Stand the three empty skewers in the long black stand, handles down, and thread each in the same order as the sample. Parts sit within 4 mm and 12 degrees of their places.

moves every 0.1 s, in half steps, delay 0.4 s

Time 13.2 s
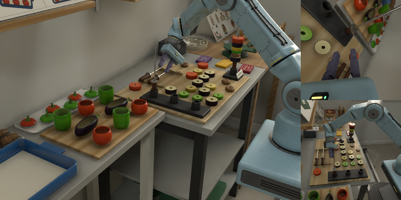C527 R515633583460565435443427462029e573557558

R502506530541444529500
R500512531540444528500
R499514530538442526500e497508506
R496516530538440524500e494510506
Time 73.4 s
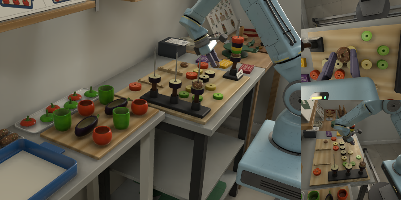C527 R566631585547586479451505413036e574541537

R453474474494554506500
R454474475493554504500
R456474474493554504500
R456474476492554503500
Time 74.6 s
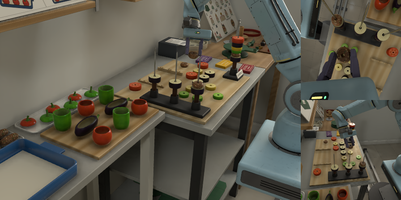C527 R537614567486582444402495517036e577536529

R476464479497516497500
R486474486
R493488493
R497496497
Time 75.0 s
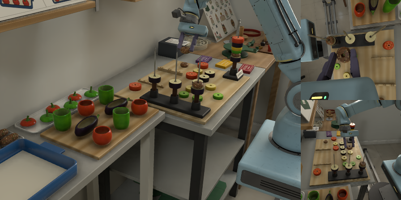C527 R530607562471579446411499546036e578533523

hold
hold
hold
R491500483
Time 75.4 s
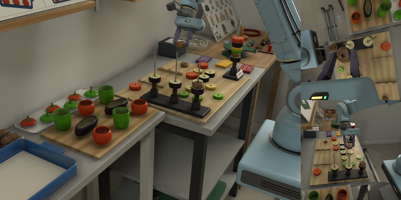C527 R526601559468579448415500553036e580531519

R483500466
R483502466
R487508479
R493518490
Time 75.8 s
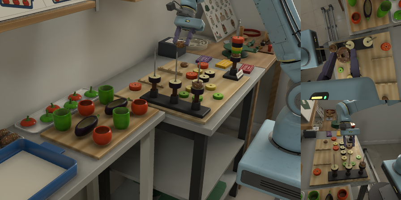C527 R525601558468579447415500552036e580531519

R499530496
R500546500
R500562500
R500574500
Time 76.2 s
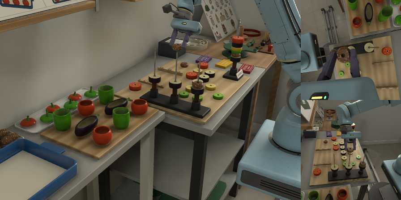C527 R522603552468579447415500552036e579531516

R500578500
R500572500
R500562500e466526509
R500546500
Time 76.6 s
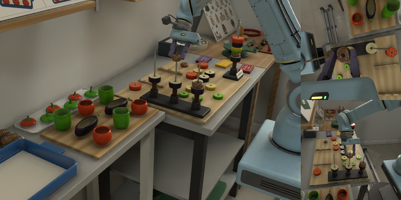C527 R522616552468579447415500552036e574534519

R499534499
R500518500
R499508501500500500510
R500500500500500500507
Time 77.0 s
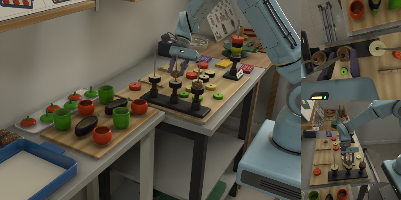C527 R522630552468579447415500552036e567540521

R500500500
hold
hold
hold
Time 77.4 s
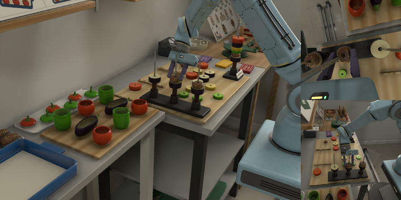C527 R522632552468579447415500552043e565541522

R506498525
R510496552501502501500
R505498581507510496500
R498500596514518491503
R493504599524528490500
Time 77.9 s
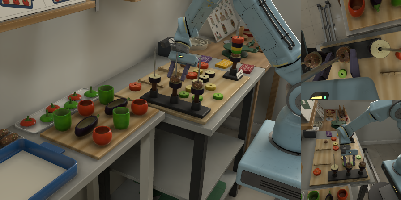C527 R522632553468579447415500552044e565541523

R491504595530538490500
R487504591531544491500
R488504592531548494500e464524482
R493502591528550497500
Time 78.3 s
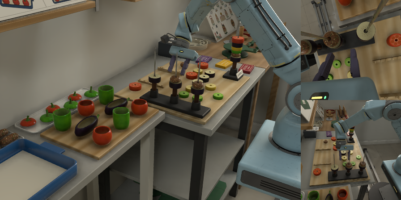C527 R523632571467584457420499560046e563545529

R495502593525552503500
R504502596521552507500
R512502596518552510500
R522502595514552514500
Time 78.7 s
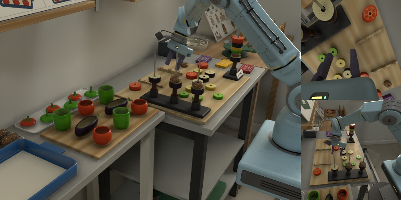C527 R520633591463592488443488582047e556550526

R531502592509554517500
R541502587503554520500e492530534
R546502584499552521500
R552504579496552521500
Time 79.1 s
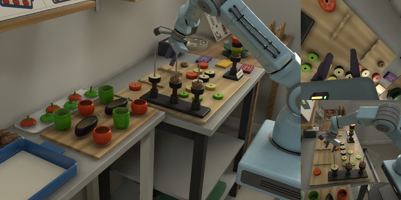C527 R521633611459590516479474594047e552556530

R557506573492550523500
R557508567489550523500
R557514567486548523500
R555522567486546523500
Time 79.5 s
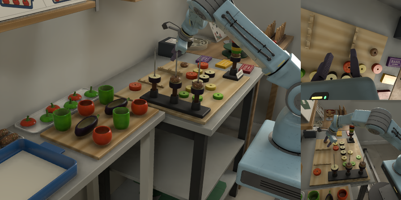C527 R530634630456583533520473594046e551563539

R552530567486544520500e509546556
R537540559489532514500
R523548545494518509500
R512542528499508504500
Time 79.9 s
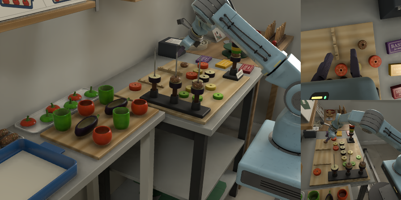C527 R543637645456580542556488582047e555568550

R502530513
R499514504
R499504501
hold
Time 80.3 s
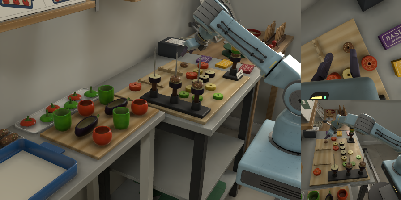C527 R550646657458579545573500569046e556578560

hold
hold
R494522503
R486542506
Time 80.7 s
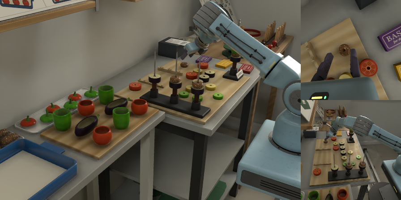C527 R549648658457579545573500569047e556579560

R486546509
R492534506
R497520503
R499508501
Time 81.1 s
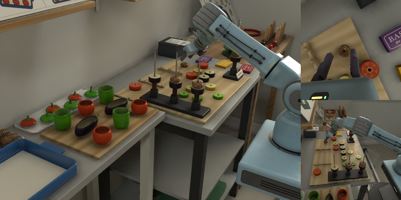C527 R548653659457579545573500569047e555583561

hold
hold
R499500499499500499487
hold
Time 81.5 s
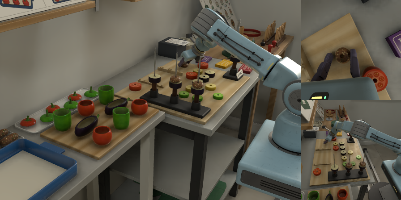C527 R547658660457579545573500569047e555586563

hold
hold
R501500501500500500491
hold
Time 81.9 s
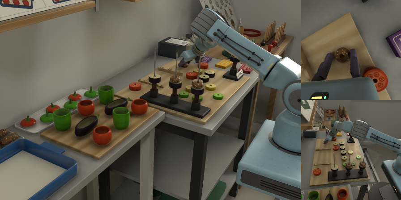C527 R547658659458579544573500569039e555586563

R500500500
R499500499500500500504
hold
hold
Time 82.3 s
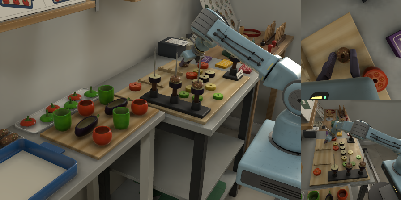C527 R547658660458579544573500569037e555586563

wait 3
R499474496501500501500e496490490
R493446487501498501500
R485426463497488500500
R480422444493474501500
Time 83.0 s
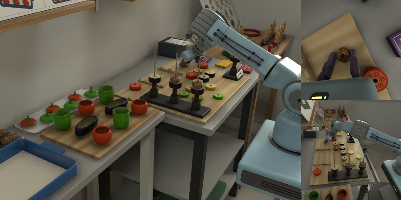C527 R547658659458579544573500569037e555586563

R471426430489460503500
R467436423486448503500
R465444418486444503500
R465446413489442506500
